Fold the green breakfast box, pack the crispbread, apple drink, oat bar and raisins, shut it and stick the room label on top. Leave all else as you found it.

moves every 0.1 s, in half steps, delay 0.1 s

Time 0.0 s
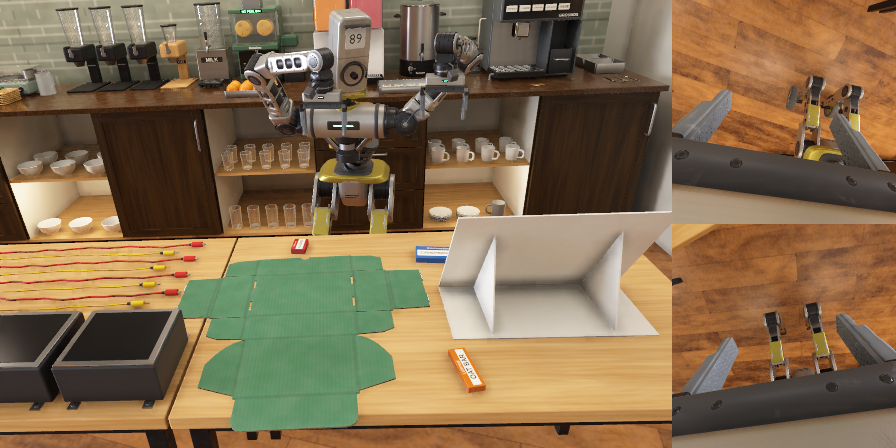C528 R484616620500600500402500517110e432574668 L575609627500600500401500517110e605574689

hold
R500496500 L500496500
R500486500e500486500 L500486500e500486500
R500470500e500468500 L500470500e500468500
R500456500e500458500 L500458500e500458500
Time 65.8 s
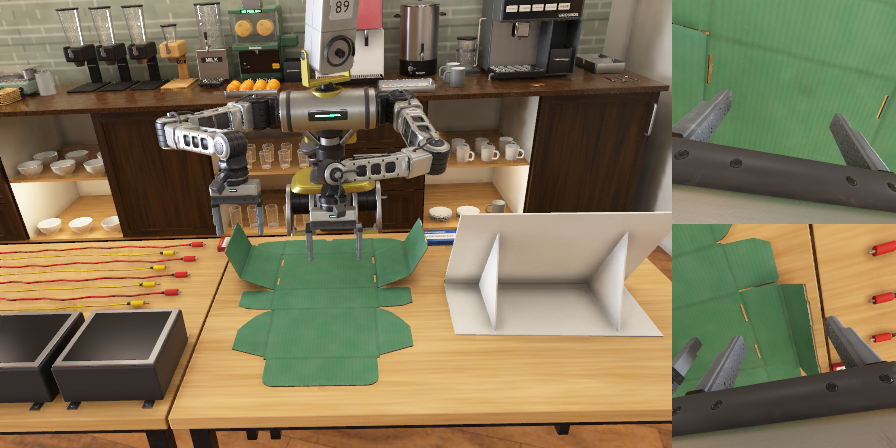C528 R435645516499599486400500503100e384597577 L491665517499597477400500503110e556616562

R535540431480500498500 L564486417492500500500e520480502
R521558436486500498500 L574498428494498502500
R513572440490500498500 L583512438494498504500
R511576444492500498500 L587522446
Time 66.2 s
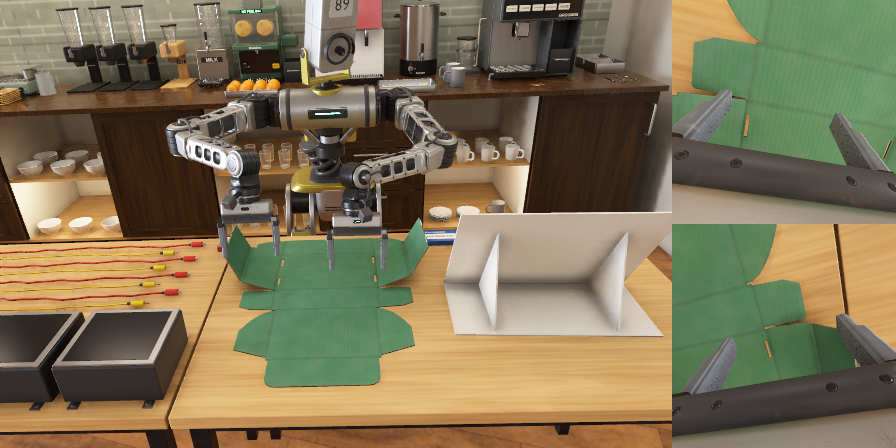C528 R442657500501596473400502503110e395602570 L508664499498596472400498502110e562613563

R507564452492500498500 L579520454496500502500
R505550464494500498500 L565516463496500502500
R502528480 L536510481
R500512494 L512502494
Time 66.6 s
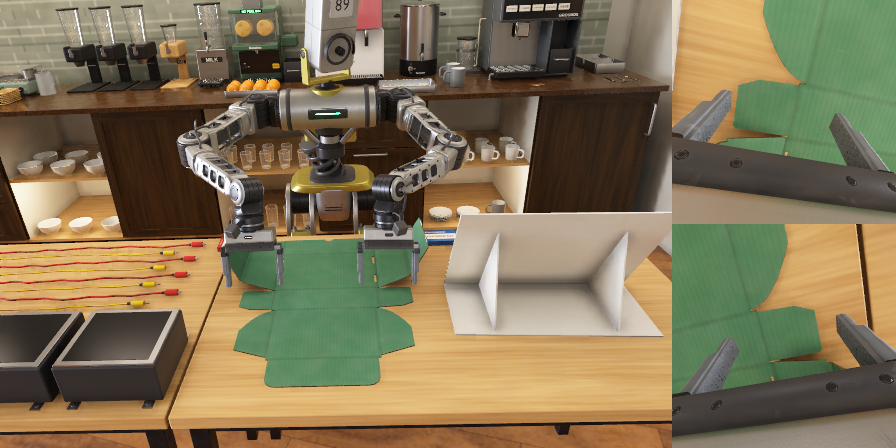C528 R443667492502595469400503503110e400607567 L522667491496595470400497502110e567614565

hold
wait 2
R500500500
R500498502
R502496502
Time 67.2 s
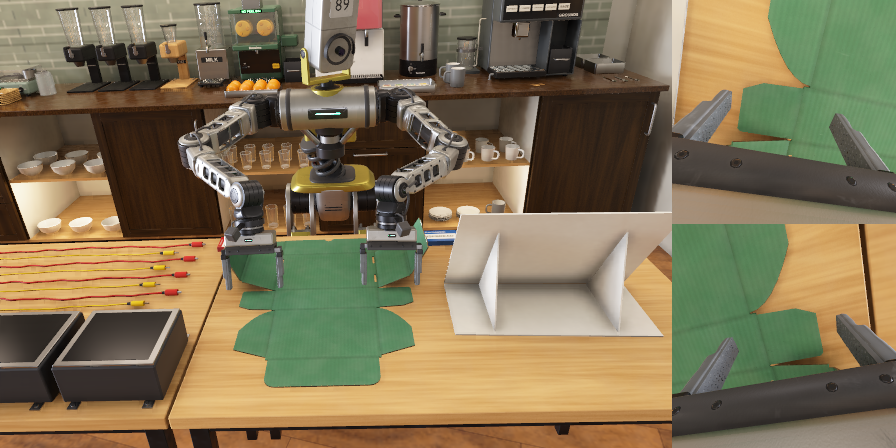C528 R443667492502595469400503503110e400607567 L522667491497595469400497502110e567614565

hold
L500502500
hold
hold
R502514500 L502512500
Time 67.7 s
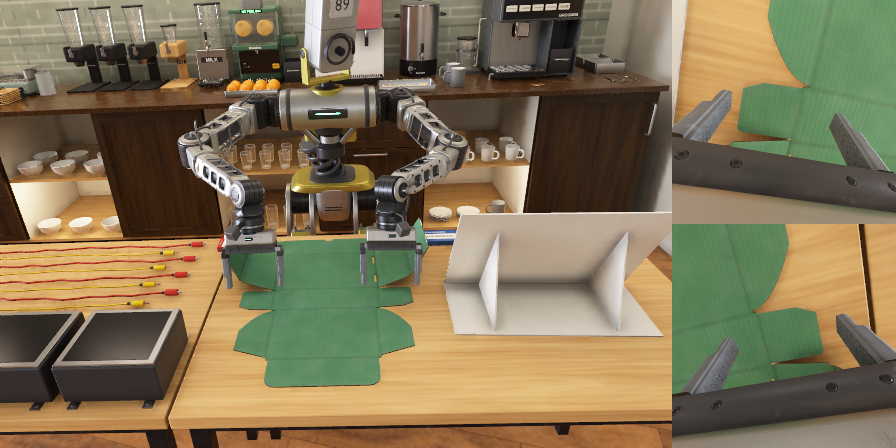C528 R443667492502595469400503503110e400607567 L522667491497595469400497502110e567614565

R506528498500498500500 L502526498
R508540496 L504540498
R510544494 L506544500500498500500
R508538498 L502538500
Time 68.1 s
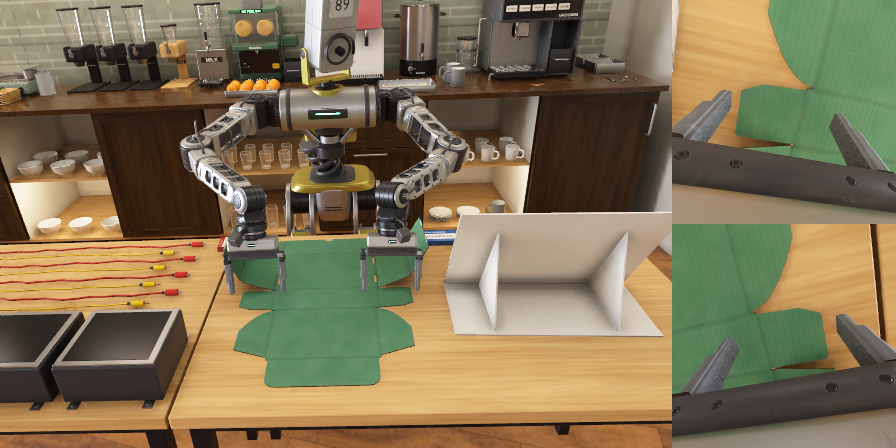C528 R444672492502595469400503502110e402610567 L522672491497595469400497502110e567617566

R506528500 L496528500
R506514500 L492514500
R510506498 L490508500
R514504500 L488508500e496494498
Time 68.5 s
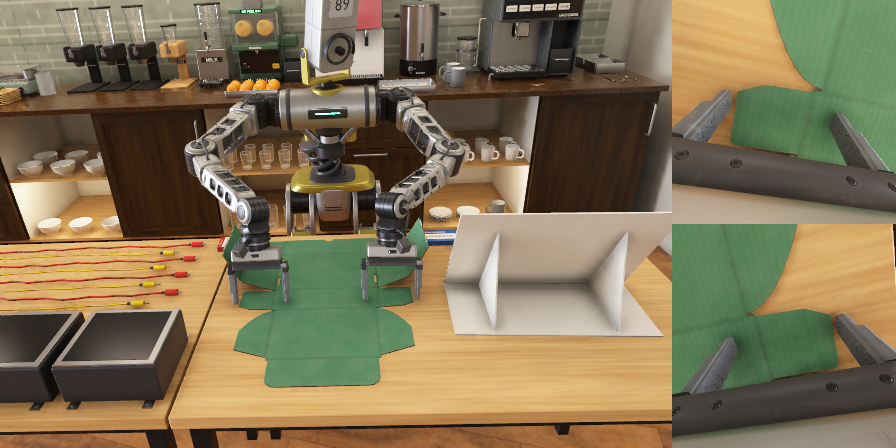C528 R446677492502595469400503502110e404612567 L522677491497595469400497501110e566619566

R512504500 L488506502e496496498
L490506502
R512502500 L490504502
R512494500500498498500 L490496502
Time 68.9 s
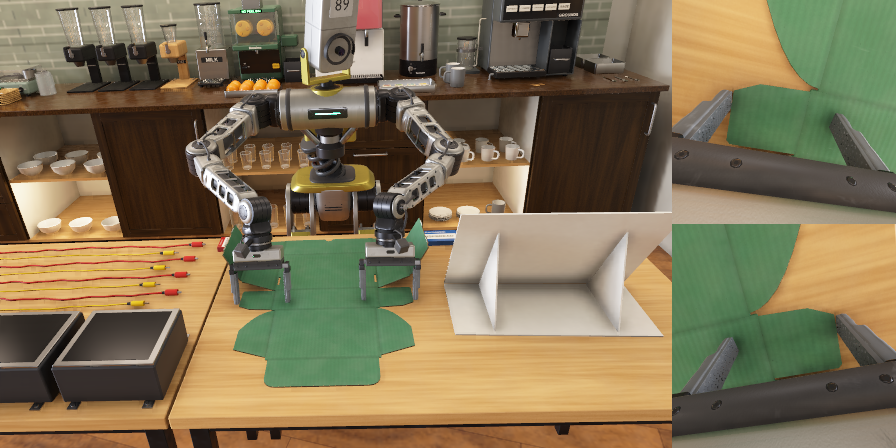C528 R447677492502595469400502502110e404612566 L521677490497595469400498501110e565618565

R512484500 L488488502
R516470500500498500500 L484472502
R520460500 L480460502500502500500
R528456499500498500500 L472456501500502498500
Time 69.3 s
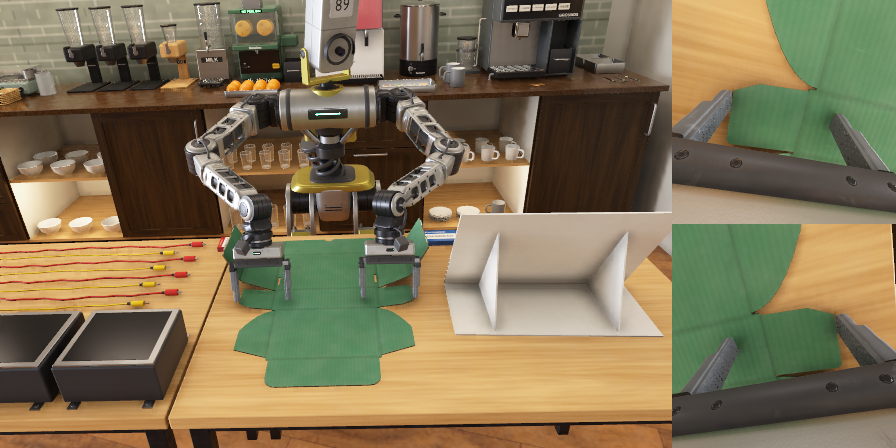C528 R447675492501595469400501502110e404611566 L521675491498595469400498501110e565617565

R534458501500500500500 L464456501
R542458501 L458458501500502504500
R540464501500498492500 L460464501500502508500
R506482500500498486500 L492482500500502514500
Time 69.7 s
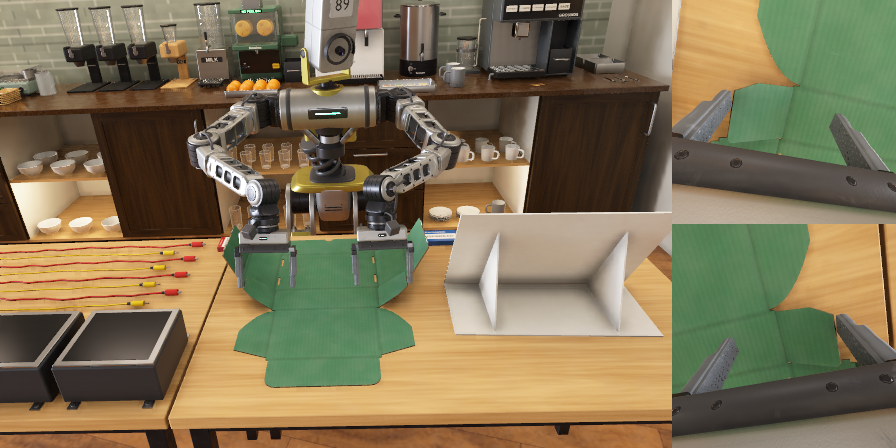C528 R452665492498595469400499502110e407606564 L517665491501595469400501501110e562613563

R466504499500500482500 L532504499500500518500
R452542499498500482500 L548542499500500518500
R464570501498500484500 L538570501502500516500e536534521
R478554502 L520554498502500510500
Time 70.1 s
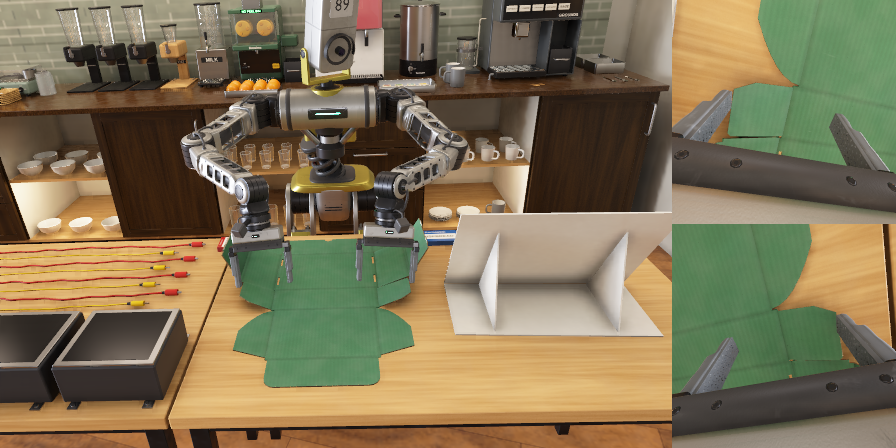C528 R448666492509595469401510502110e401608567 L520666491490595469400490501110e568616566

R492518500 L508518498
R500500500
hold
hold
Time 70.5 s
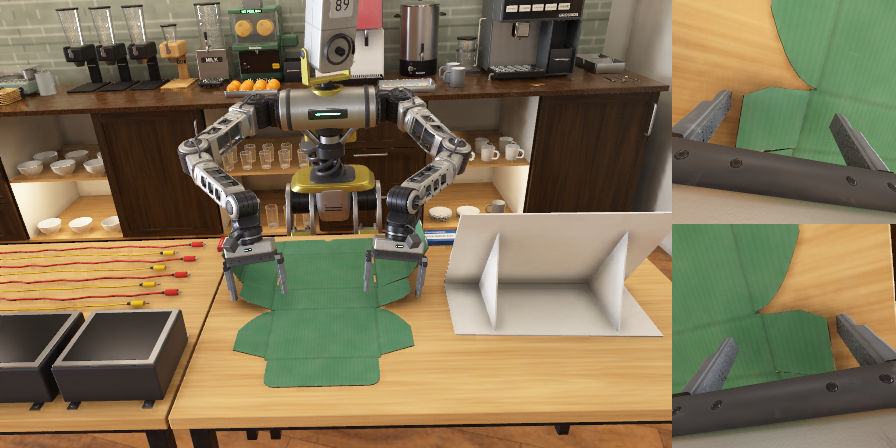C528 R445673492512594468401514502110e399612569 L523673491486594470401486501110e570618567

hold
R514504500 L482504502
R526504499500498498500 L468506501
R524492499500498496500 L472494499500500504500
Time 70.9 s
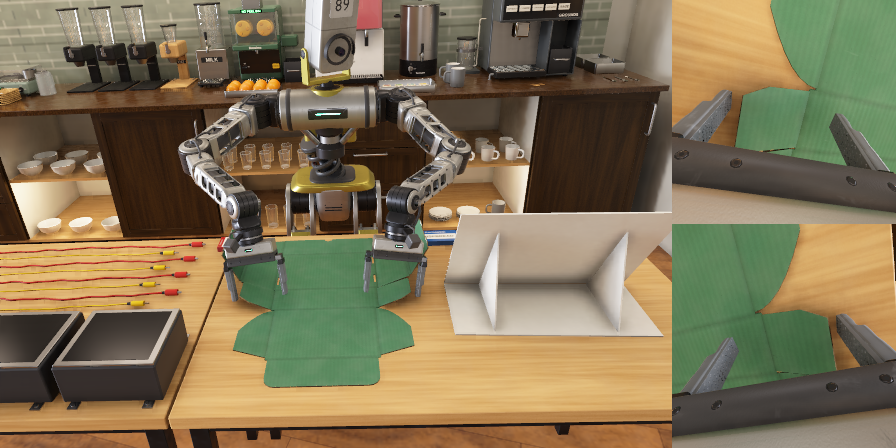C528 R446674492512594469401514502110e400612568 L522674491486594470401486501110e570619567

R516474498500500492494 L482474500500500508494
R522462500500500490500 L476462501500502510500
R526460501500500488481 L474458501500502510486
R528460501500500490500 L472460501500500510500
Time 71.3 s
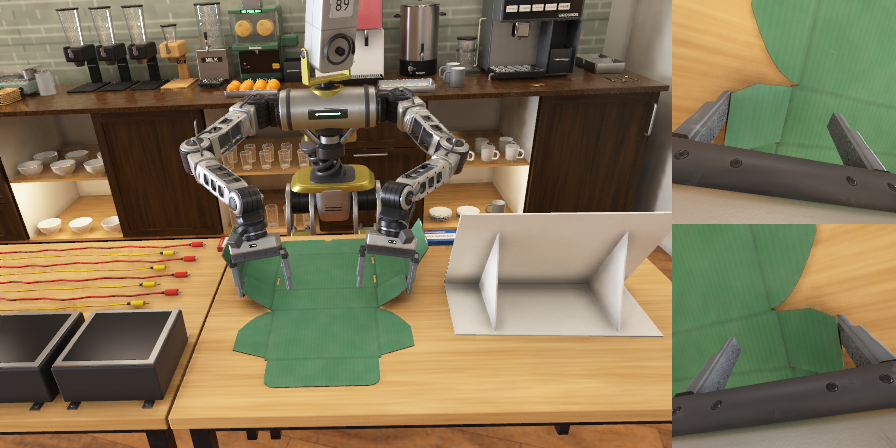C528 R450668491517593469402518502092e400610568 L517668491482594469402482501092e568617566

R530466499500500492480 L470466499500500508479
R534470499500500492500 L466470499500500508500
R536478499500500492485 L462478501500500510485
R542490499500500490500 L458492501500500512500
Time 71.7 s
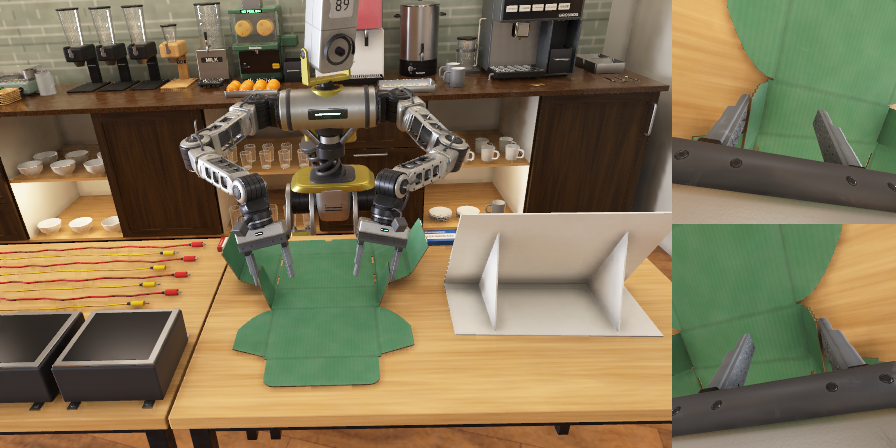C528 R458661491523592469403524502057e403608566 L510661491476592469403476501056e566615565

R548502499498500486491 L452502501500500514491
R550516499498500484500 L448516501500500516500e482512498
R548524499500500484500 L454522501500500516500
R528528501500500488500 L474528501
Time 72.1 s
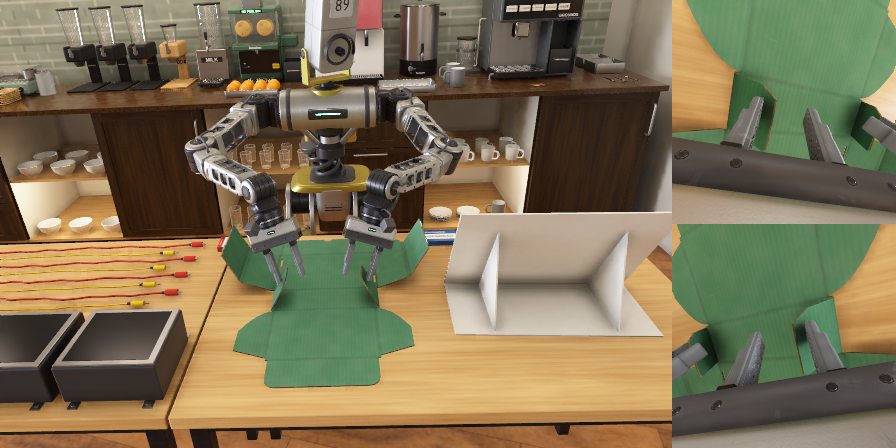C528 R468662491532589468406534501047e407612565 L499662491467589469406465501046e562618564

R506530500 L496530500500500504500
R496536500 L504536500
R498542500500500500497 L502542500
R498538500 L502538500
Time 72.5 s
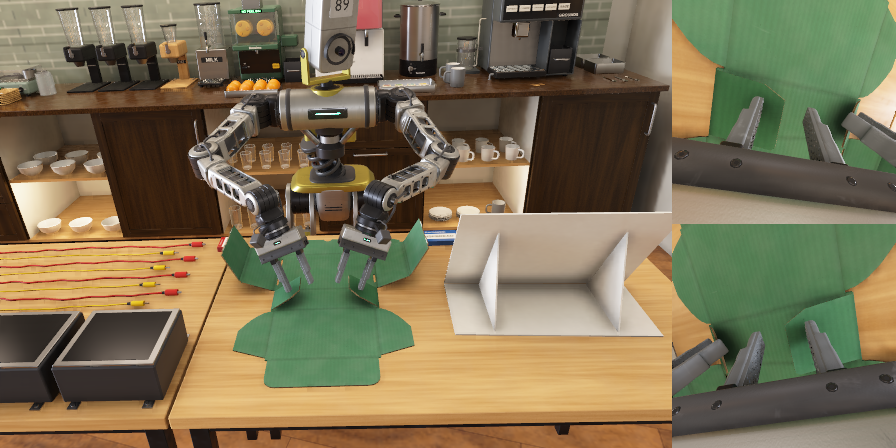C528 R470669491535588469407538501046e407616566 L498669491464588469407462501046e561622565

R494526500 L504528500
R494514500 L504516500
R494506500502500504500 L506506500502500496500
R478476502502500516500 L522478498502500486500
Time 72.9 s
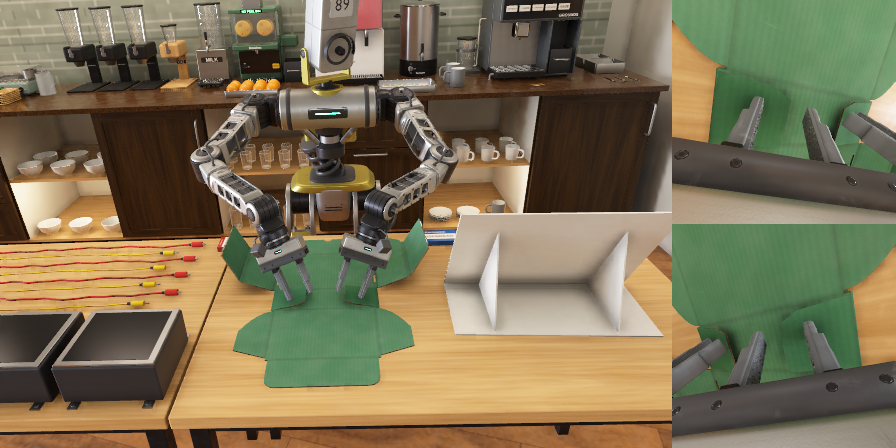C528 R470673491536588468408538501043e407617566 L498673491463588469408462502045e561623566

R460448503501500526521 L540450501501500474519
R458452509501500526500 L542452509501500472500
R459480523503500526525 L542480523503500474519
R451496545507500532500 L553496543507500470500e530476503
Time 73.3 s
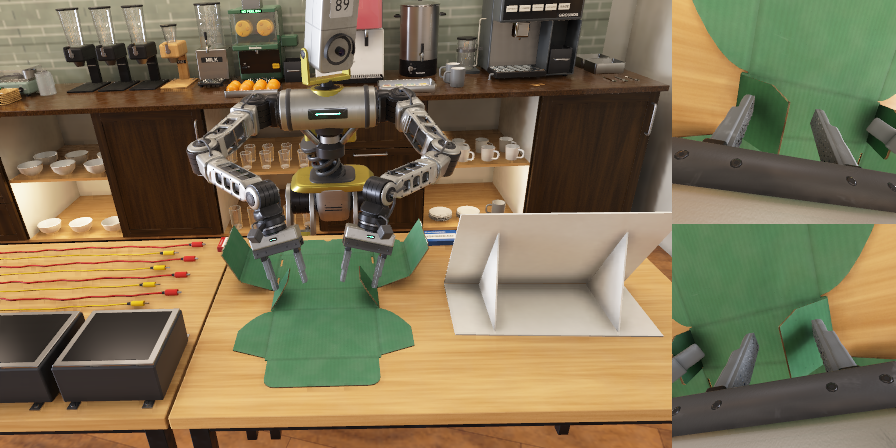C528 R463666492522592469403524501064e406610565 L504666492477592469403476501064e563617564

R443494569511498536500 L561494567511502464500e538474507
R458494593515498526500 L546494591515502472500e544482513
R478498606518500512530 L524498605518500486530
R492500614520500504500 L512498612520500496500
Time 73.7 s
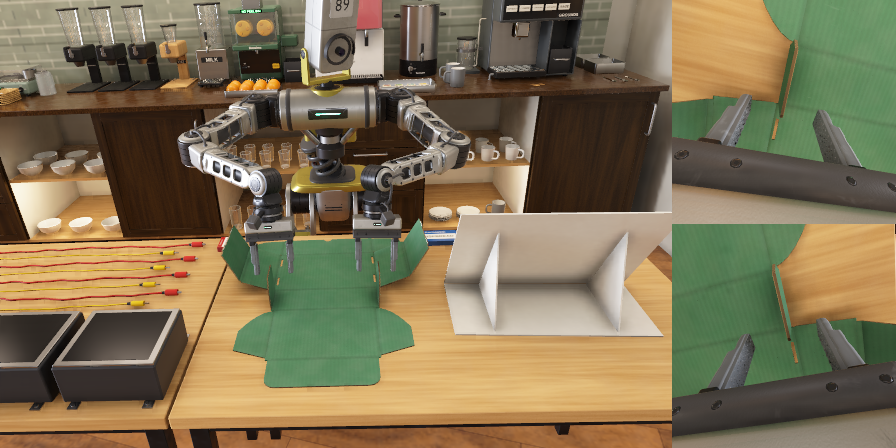C528 R453665506501597476400502501070e399605568 L515665505498597476400498501069e571613566

R496496616520500500500 L510498616518500498500
R496496616518500498500 L509498618518500500500
R494498616516500498510 L510498616518500500510
R488504614516500498500 L516504612516500500500e543502529
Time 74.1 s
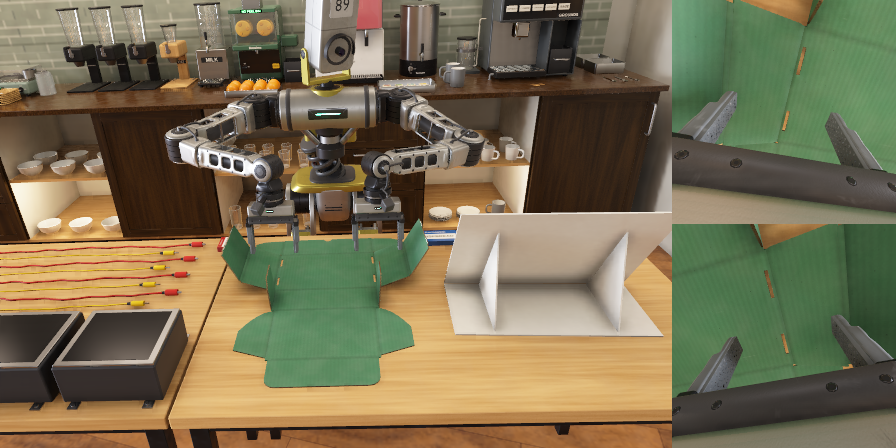C528 R451664531500599488400500501100e389605573 L518664530500599488400500501099e581614572

R482510608514500496500 L522510606514500502500
R480518592512500494500 L524516591512500504500
R479520570510500494500 L523518570510500506500
R487514540 L513512540
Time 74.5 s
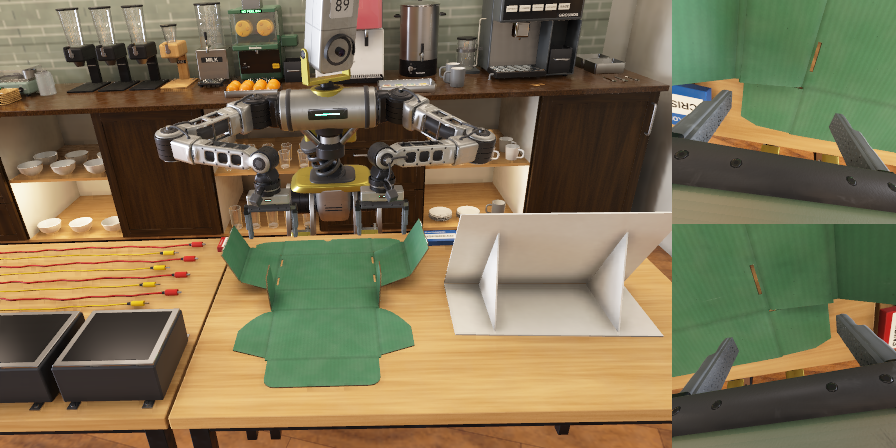C528 R447666553502600497400502501110e380606581 L522666552499600497400499501109e590616579

hold
L500502500
hold
hold
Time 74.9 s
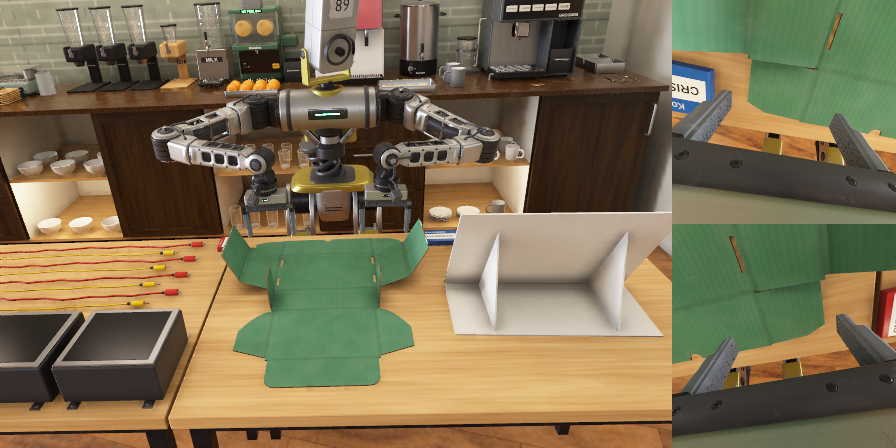C528 R445668558503600500400503501110e377607584 L524668557497600500400497501109e593617582

hold
R500512500 L498512500
R500526500 L498526500
R500538500 L496538502
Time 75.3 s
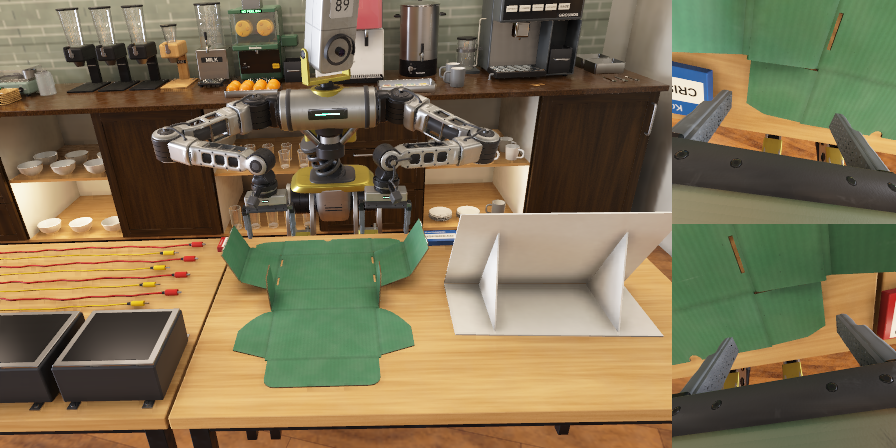C528 R445670558503600500400503501110e377608584 L524670557497600500400497501109e593618582

R500542498 L496542502
R502538498 L496538500
R506528500 L496528500
R508514502 L492514500
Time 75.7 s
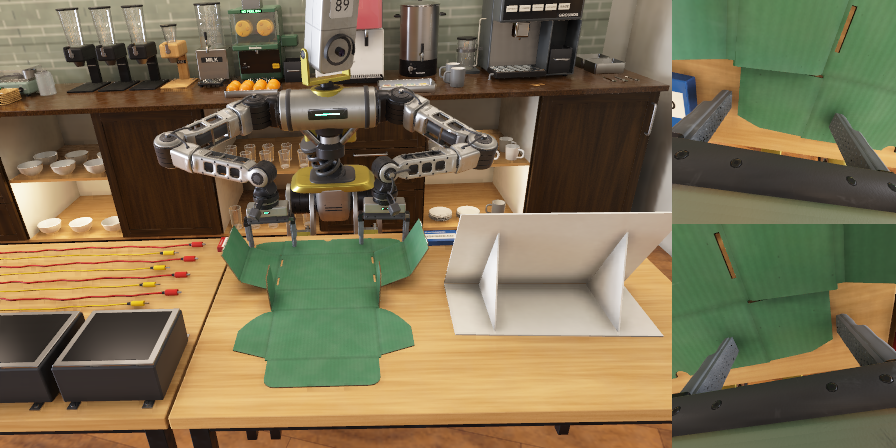C528 R446678558503600500400503501110e378611584 L523678557497600500400497501109e592621582

R510506500 L488506500
R512504500 L486506500
R512504500 L486506502
R512504500
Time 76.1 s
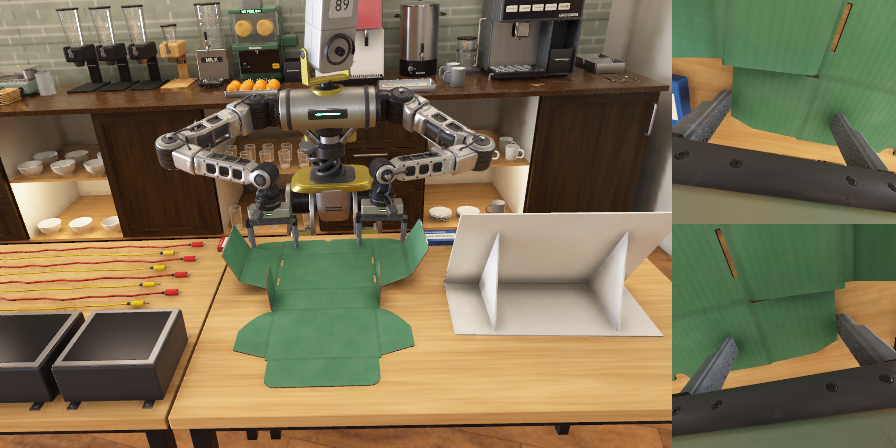C528 R447678558502600500400502501110e379612583 L522678557498600500400498501110e591622581

R512502500 L490504502
R512494500 L490496502
R514484500 L488486502
R516470500500498498500 L486472502500500500500
R520462500498498500500 L480460502
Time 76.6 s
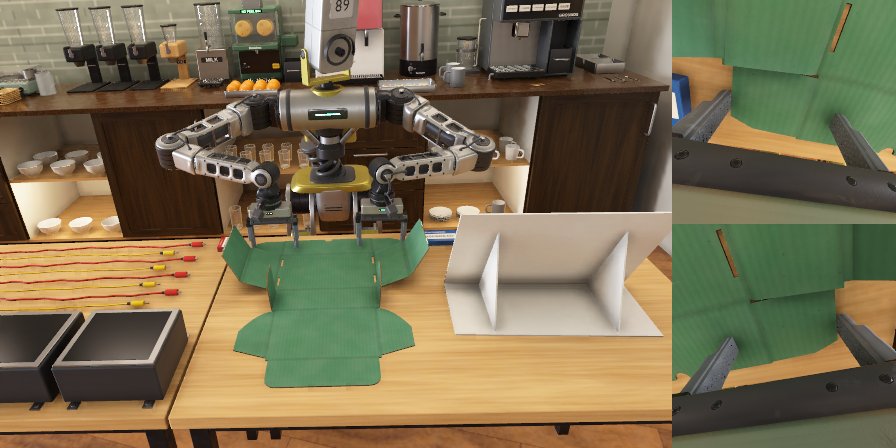C528 R447677558501600500400501502110e379612583 L522677557498600500400498501110e591622581

R528458501 L472456501500502502500e480478478
R534456501500500498500 L466456501500502502500
R542458499 L458458501
R538464499500500490500 L460464501500500510500
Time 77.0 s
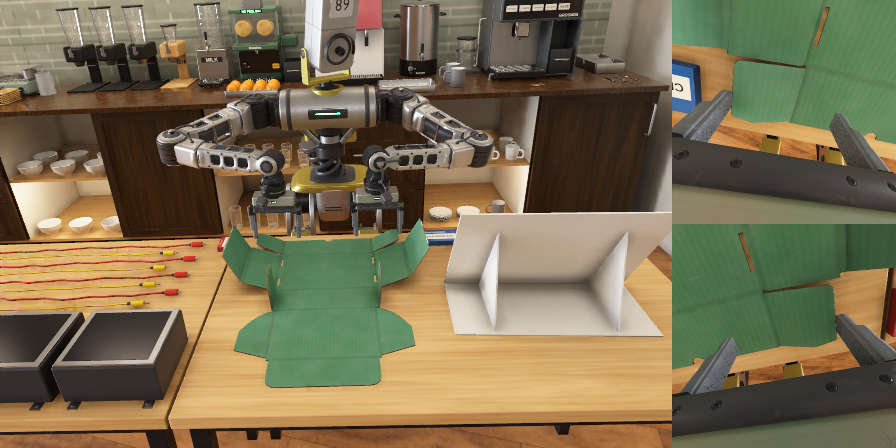C528 R450668558498600500400498501110e382608579 L519668557502600500400502501110e587617577

R502480500500500484500 L496482500500500516500
R464502501500500482500 L536502499500500518500
R454542501498500482500 L546542499502500518500
R462570501498500486500e461522549 L536570501502502514500
